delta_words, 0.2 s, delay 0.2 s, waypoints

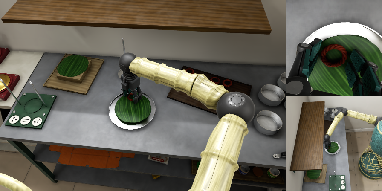R -92 910 727, 0 100 1, 76 1 -66, 61. Base. Camera 958, -3 78 62, 100 4 0

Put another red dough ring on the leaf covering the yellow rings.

R right 1 up 11 ccw 1 B500500499
